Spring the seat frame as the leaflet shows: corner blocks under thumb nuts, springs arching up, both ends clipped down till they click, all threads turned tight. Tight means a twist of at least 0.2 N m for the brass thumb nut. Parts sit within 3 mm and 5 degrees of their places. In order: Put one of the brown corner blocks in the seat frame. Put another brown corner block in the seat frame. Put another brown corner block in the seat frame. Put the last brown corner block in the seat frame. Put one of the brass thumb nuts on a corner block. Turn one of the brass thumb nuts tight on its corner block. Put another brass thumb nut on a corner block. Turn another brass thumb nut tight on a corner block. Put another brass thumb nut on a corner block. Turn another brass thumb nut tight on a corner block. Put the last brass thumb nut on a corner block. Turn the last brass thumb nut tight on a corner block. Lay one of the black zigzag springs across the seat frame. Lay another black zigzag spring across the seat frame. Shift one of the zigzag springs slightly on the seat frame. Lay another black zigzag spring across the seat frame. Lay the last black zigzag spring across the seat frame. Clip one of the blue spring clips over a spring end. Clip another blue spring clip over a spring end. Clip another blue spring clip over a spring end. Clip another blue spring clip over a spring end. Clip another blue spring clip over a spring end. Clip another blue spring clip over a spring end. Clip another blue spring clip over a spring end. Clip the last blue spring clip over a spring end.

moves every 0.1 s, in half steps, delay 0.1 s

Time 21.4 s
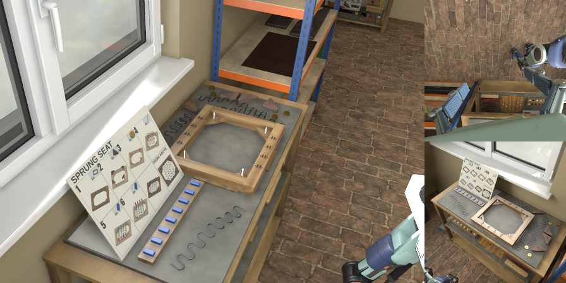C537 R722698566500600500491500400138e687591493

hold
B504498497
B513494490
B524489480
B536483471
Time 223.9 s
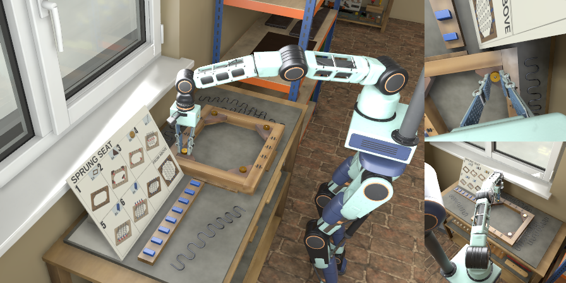C537 R493753560500600500412500547024e578661561

R500500498500564500500
R500500498500522500500
hold
hold
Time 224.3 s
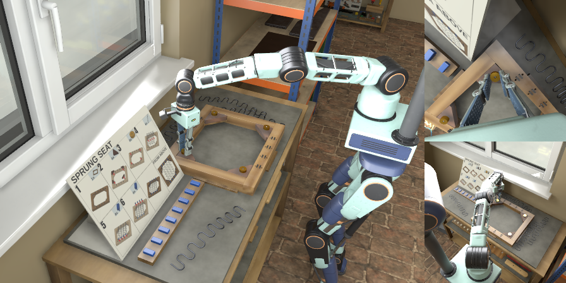C537 R493753560500600500437500577024e578661560

R500500498500452500511
R500500498500406500500
R500500498500392500500
R500500502500392500500
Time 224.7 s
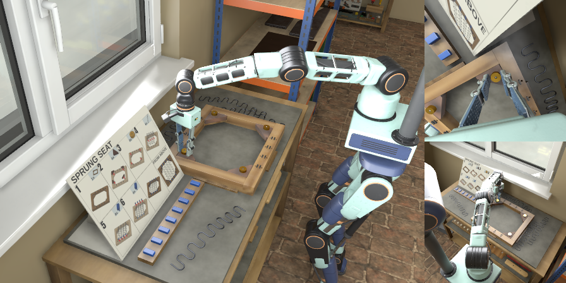C537 R493753560500600500414500551035e578661560

R500500502500390500500
R500500502500390500500
R500500500500392500500
R500500500500392498500
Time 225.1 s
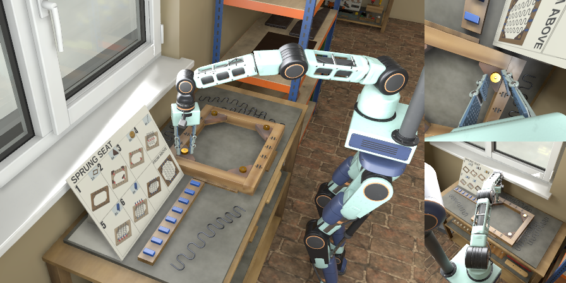C537 R493753560500600500404500470035e578660563

R500500500500390498500
R500500500500388500500
R500500502498392500500
R501500502500390498500
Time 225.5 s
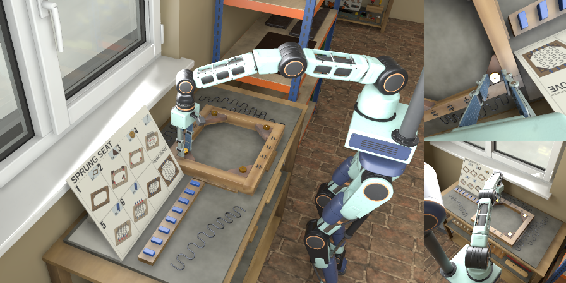C537 R493753560500600500458500409035e577659565

R500500500500392500500
R500500498500390500500
R500500500500392500500
R500500500500392500500
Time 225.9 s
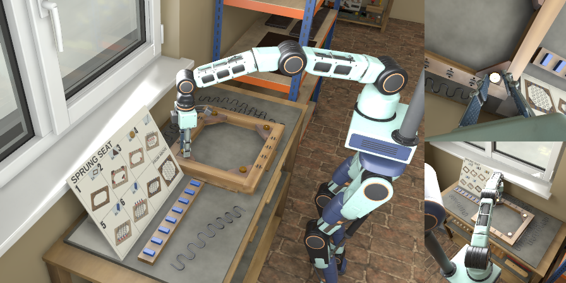C537 R493753560500600500539500408036e577659567

R500498500500390498500
R500498500500392498500
R500502500500392500500
R500502500500392500500
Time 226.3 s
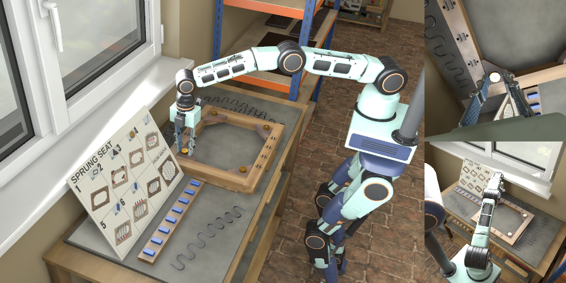C537 R493753560500600500597500477036e577659570

R500500502500390500500e497500503
R500500502500390500500
R500500498500390500500
R500500500500404498485
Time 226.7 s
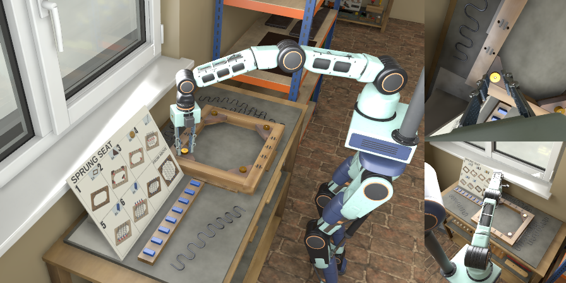C537 R493753560500600500588500548036e577659571

R500500500500484500500
R500500500500566500500
R500498500500604500500
R502498500500610500500
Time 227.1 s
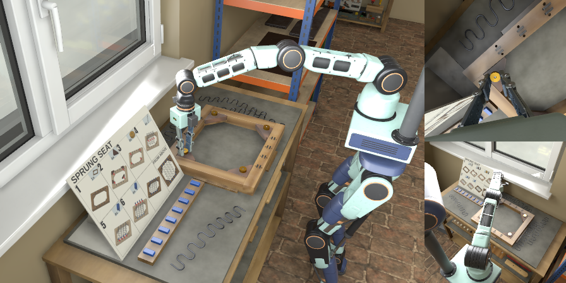C537 R493753560500600500580500560025e577660571

R502498500500612500500
R502498500500608500495
R502498500500610500500
R502498500502610500500
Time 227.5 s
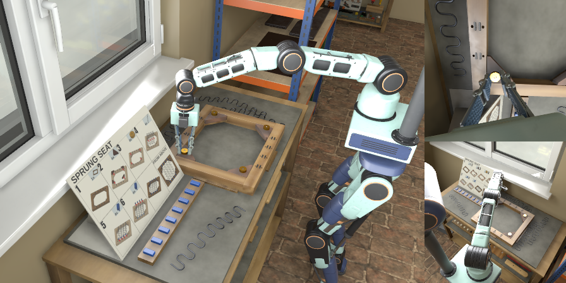C537 R492753560500600500596499471024e577660569

R502498500502610500500
R502498500500610500500
R502498500500610500500
R502498500500608500500
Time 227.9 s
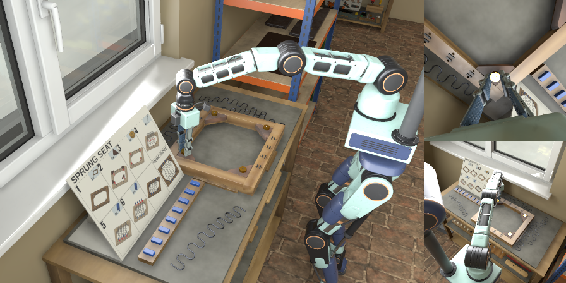C537 R492753560500600500543500409024e577660567

R502498499500608500500
R502498499500610500500
R502498499500612500500
R502498499500612500500
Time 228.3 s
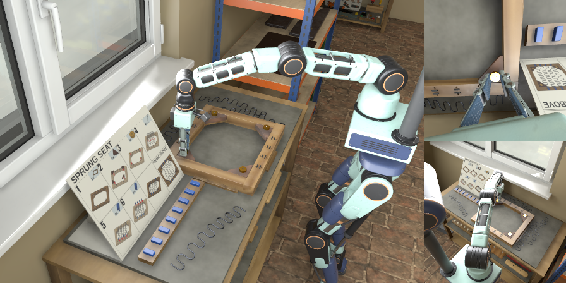C537 R492753560500600500472500404024e577659566

R502498499500610500500
R502498499500608500500
R502498499500610500500
R502498499500610500500
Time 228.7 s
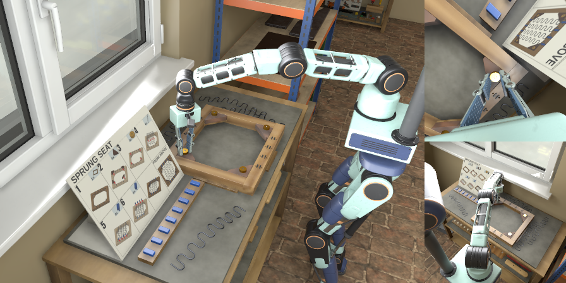C537 R492753560500600500410500457024e577660563

R502498499500610500500
R500498498500608500500
R501498496500608500500
R501498496500602500500
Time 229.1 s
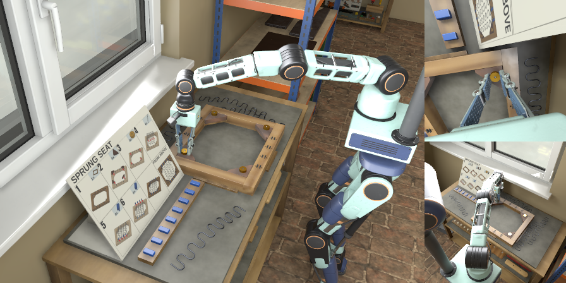C537 R493753560500600500412500547024e578661561

R500498498500564500500
R500498498500522500500
hold
R500498498500500500500
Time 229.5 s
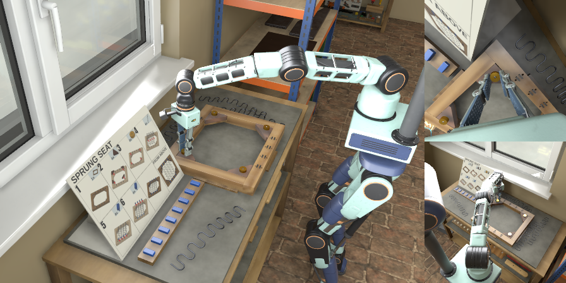C537 R493753560500600500436500577024e578661560

R500498498500492500511
R500498498500456500500
R500498498500416500500
R500500502500398500500e500500502
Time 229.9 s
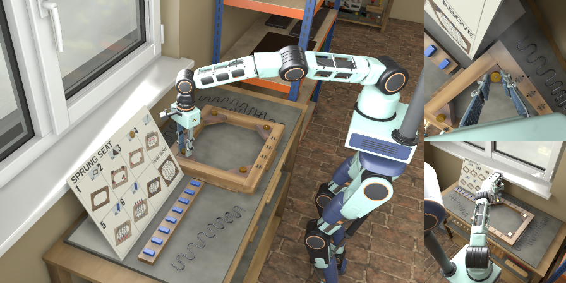C537 R493753560500600500426500568035e578661560

R500502502500396500500
R500502500500396500500
R500500502500396500500
R500500500500394498500
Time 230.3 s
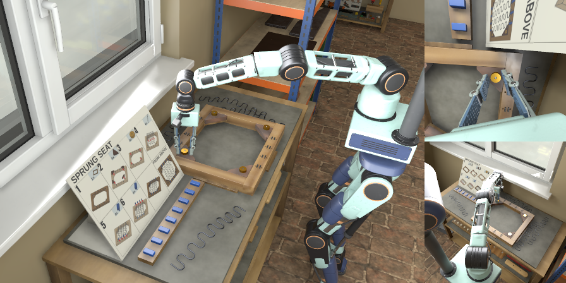C537 R493753560500600500400500496035e578660561

R500500498500398498500
R502500500500398500500
R500498502500396500500
R500500500500396500500
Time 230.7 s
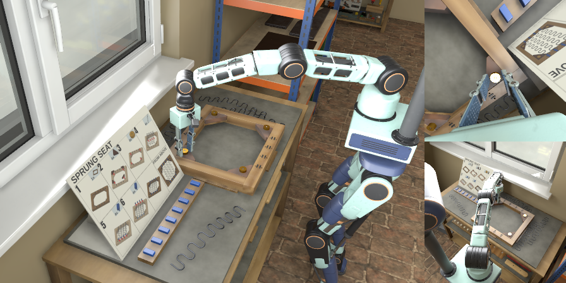C537 R493753560500600500440500420036e577660564

R500502500500396500500
R502500500500396498500
R500498500500396498500
R500500500500396500500
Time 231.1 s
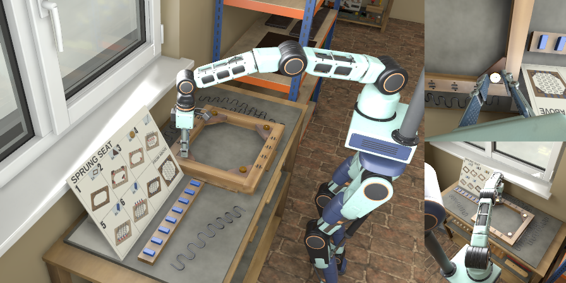C537 R493753560500600500516500401036e577660566

R500502500498396500500
R500500500500398500500
R500500500500404500500
R500498500500440500500
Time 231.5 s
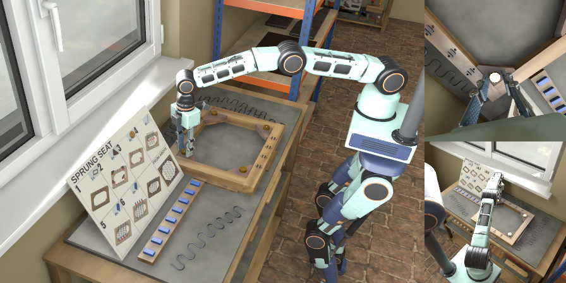C537 R493753560500600500575500434036e577659568

R500500502500480500500
hold
hold
R500500500500538500480
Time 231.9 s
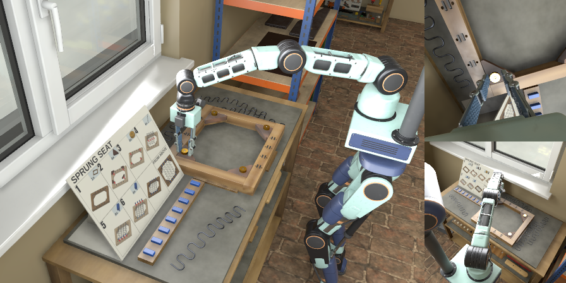C537 R493753560500600500590500457036e577659569

R500500500500574500500
R500500498500586500500
R500500498500588500500
R500500498500588500500
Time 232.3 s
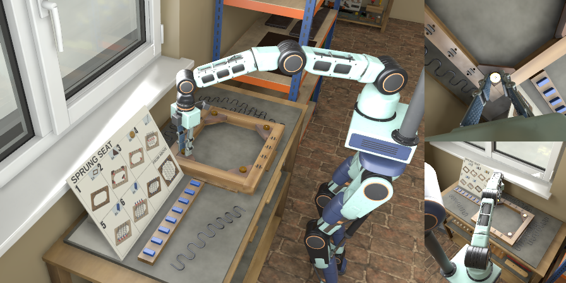C537 R493753560500600500556500417025e577659568

R500500498500590500500
R500500498500588500500
R500500500500588500500
R500500500500588500500
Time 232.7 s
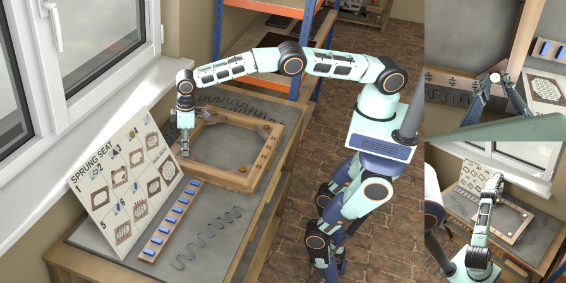C537 R493753560500600500501500400024e577659566

R500500500500586500500
R500500500500578500500
R500500500500566500500
R500498500500562500500
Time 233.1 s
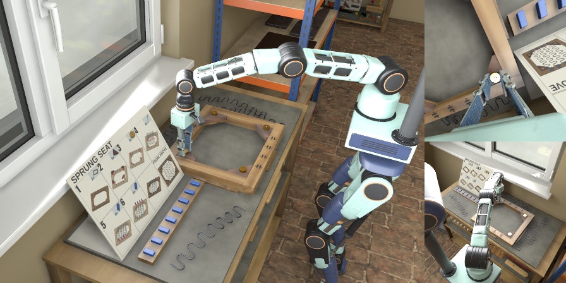C537 R493753560501600500436500423024e577660564

R500498500500562500500
R500498500502562500500
R500500500502560500500
R500500500500546500500
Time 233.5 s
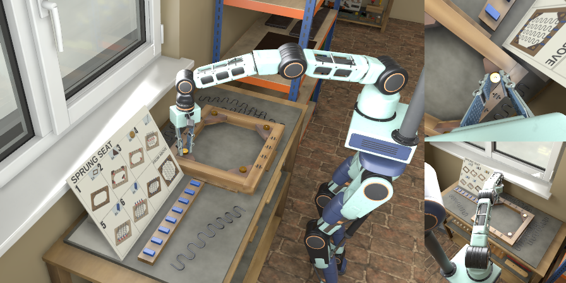C537 R493753560500600500411500455024e577660564

R500500500500492500500
hold
hold
R500500500500498500500
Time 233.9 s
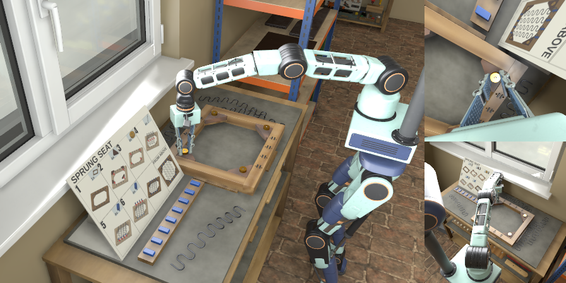C537 R493753560500600500407500462024e577660563

hold
R500500500500500500500
R500500500500508500500
R500500500500518500500
R500500500500518500500
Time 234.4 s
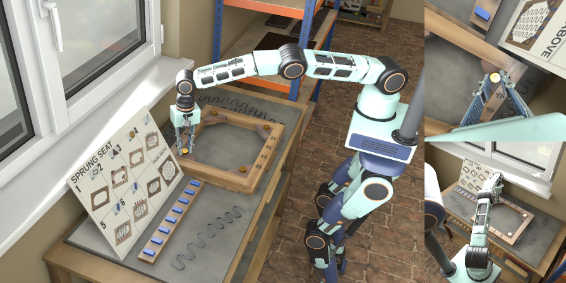C537 R493753560500600500406500465024e577660563

hold
hold
R500500500500504500512
hold
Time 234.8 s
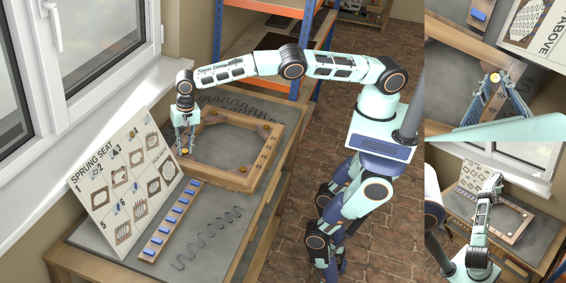C537 R493753560500600500405500470024e577660563

R500500500500502500500
hold
hold
hold
R501486502
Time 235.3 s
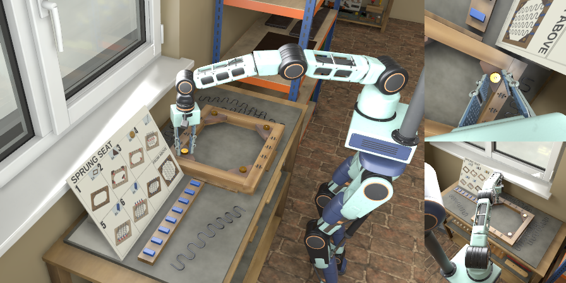C537 R493753560500600500404500471036e577660563

R504474509500498500496
R508466533501494502500
R507468560505484503500
R495478583512460511500
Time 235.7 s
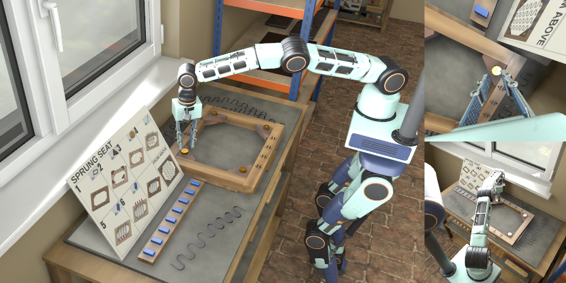C537 R494748565499600501405499467032e579654564

R477492599520434518500
R467500603524422520500
R462506600525422523500
R464516586522432520500
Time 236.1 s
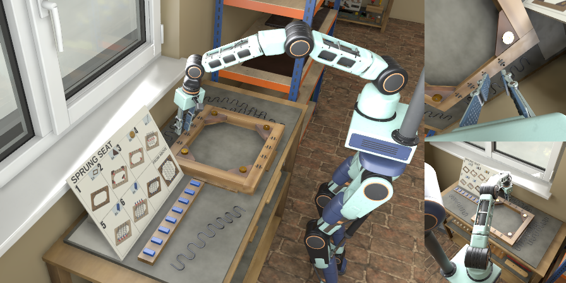C537 R488746586482598511433496426032e581644569

R471526567517448515500
R479532540510470509500
R487528517505486505500
R493516502
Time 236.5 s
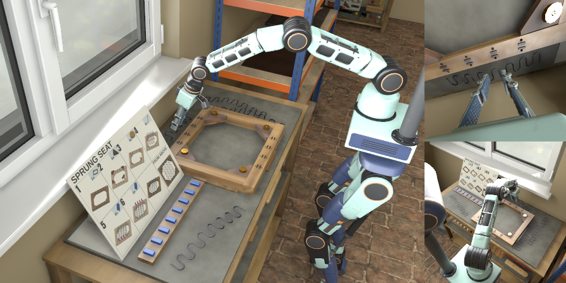C537 R483752598469594513461500408032e581643578

hold
hold
hold
R496508501
R493518502
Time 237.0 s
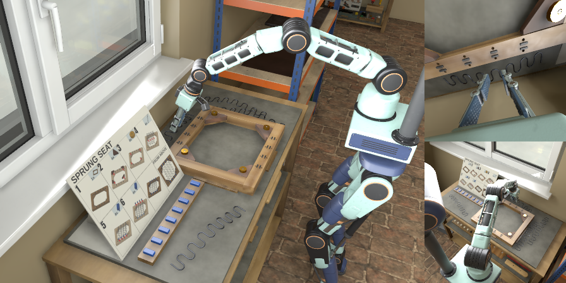C537 R482753599468594513462500408032e581644578

R493524504498500500500
R493524504
R493522504
R494518500
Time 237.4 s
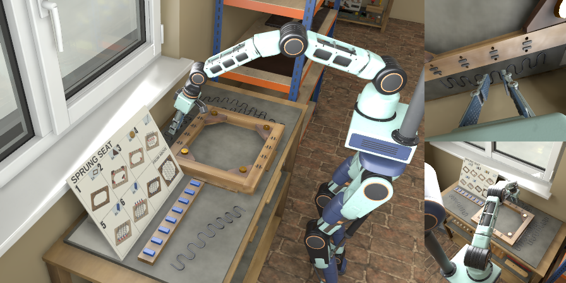C537 R481758599469594512462499408032e579649579

hold
R498502500
R500500500500500500487
hold
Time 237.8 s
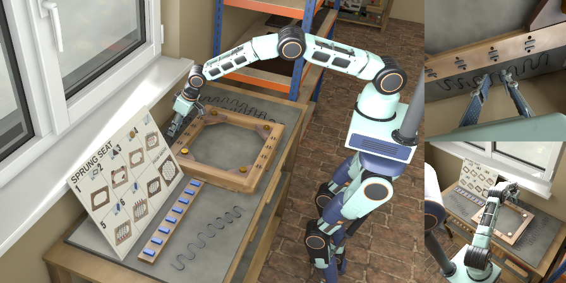C537 R480760600468594512462499408032e578651580

hold
hold
hold
R500500500500500500492
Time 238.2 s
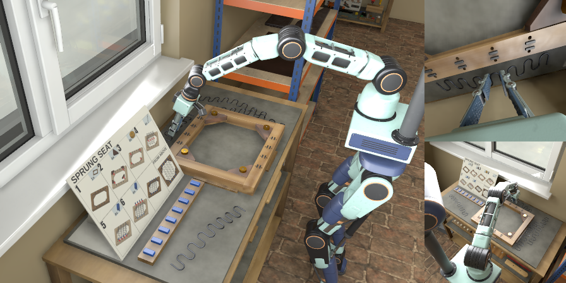C537 R480760600469594512462499408025e578651580

hold
hold
R502488500
R506472501
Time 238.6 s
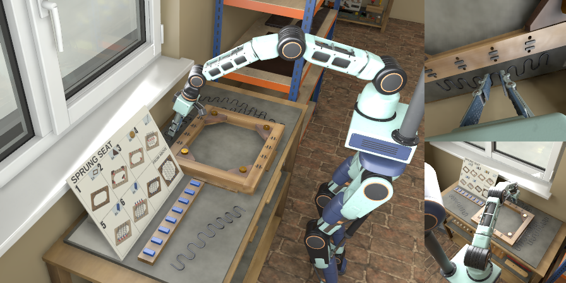C537 R480760600469594512462499408025e579651580

R510446511
R515430520500502500500
R532428521500518498500
R548438512500536498500
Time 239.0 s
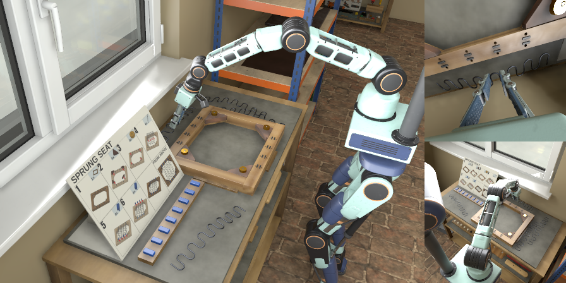C537 R482750602468594513461499408025e581643580

R561456495500548500500
R567476486500558498500
R571490481502564499500
R568496478502564499500
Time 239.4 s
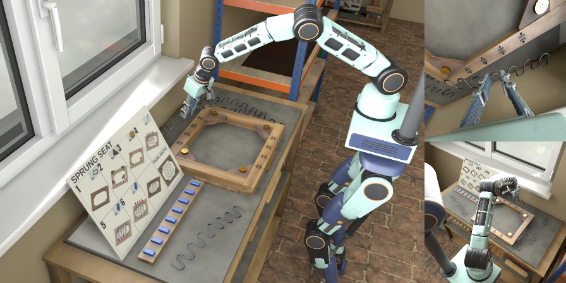C537 R495740602474594522432499426025e588630570

R568498476500562498500
R568500476500562498500
R568502476500564498500
R570504475500564498500
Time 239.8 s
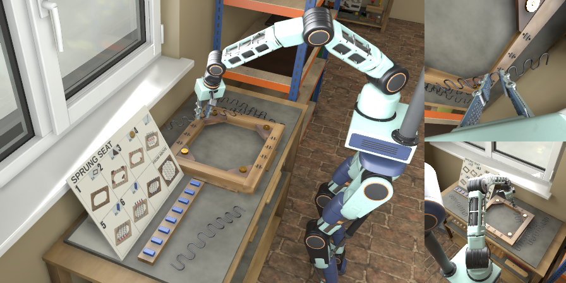C537 R510739597488594531406499465025e592628556

R569506474500562498500
R566508476500562498500
R562518477500558498500
R555528479500550498500
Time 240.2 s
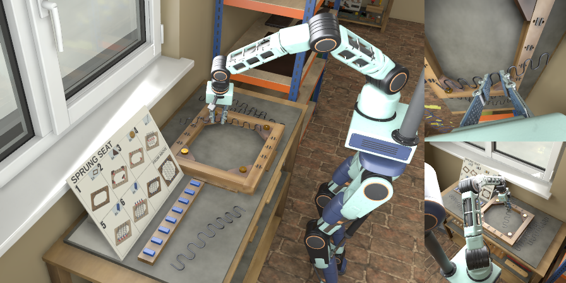C537 R526740591506594533402499519025e595629545

R534532488500532500500
R516528496500514500500
R504514499
R500504500
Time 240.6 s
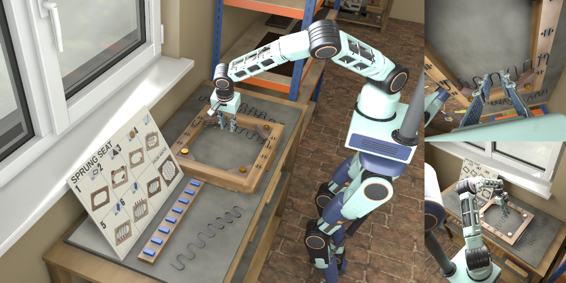C537 R533746589513594532408500538025e594632543

hold
hold
R500502500
R500506500
R500510500
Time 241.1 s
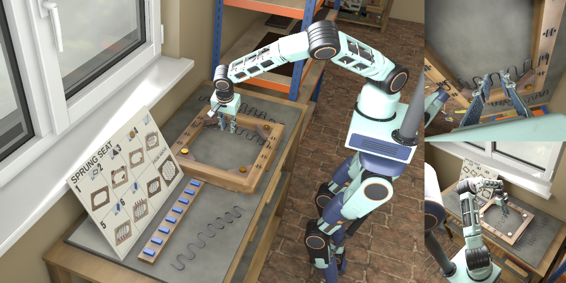C537 R533747589513594532408500538025e594632543

R498510500
R498510500
R500512500
R500512500
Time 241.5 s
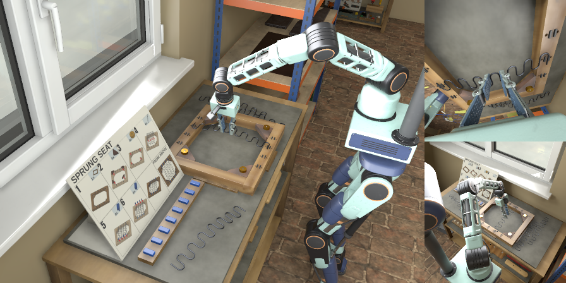C537 R533749589513594532408500538025e593634543

R500500500
hold
hold
hold
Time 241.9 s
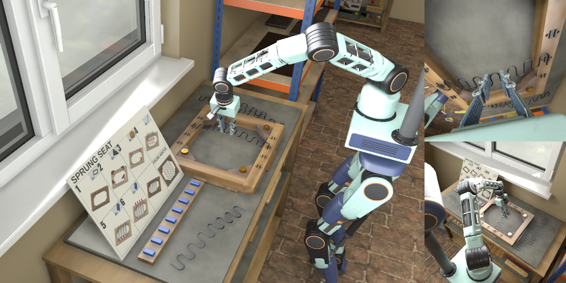C537 R533749589513594532408500538025e593634543

hold
hold
R500500500500500500510
R500500500500500500507
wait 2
